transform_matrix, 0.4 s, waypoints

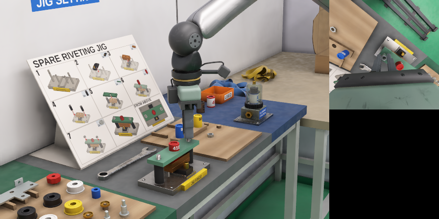R 455 431 94, 1 -1 -100, -64 77 -1, 16. Camera -113 1349 495, 54 -78 -30, -83 -56 -4
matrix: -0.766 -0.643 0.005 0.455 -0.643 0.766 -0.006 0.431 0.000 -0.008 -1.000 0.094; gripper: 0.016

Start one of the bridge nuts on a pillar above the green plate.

matrix: -0.766 -0.643 0.005 0.455 -0.643 0.766 -0.005 0.431 0.000 -0.007 -1.000 0.088; gripper: 0.000
